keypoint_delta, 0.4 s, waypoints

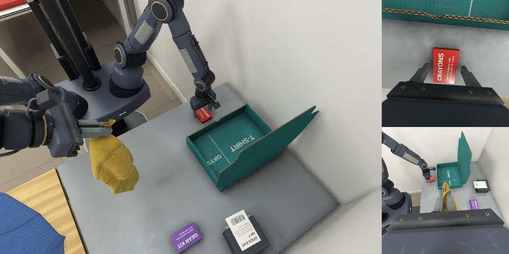R -199 487 284, 66 64 38, 50 0 -87, 7. L 58 957 657, 0 100 0, -85 0 -53, 80. Base. Camera 985, 0 86 51, 100 0 0

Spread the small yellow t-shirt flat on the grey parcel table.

R499500500503499497499499504 L499451501501501498501501498 B500500500
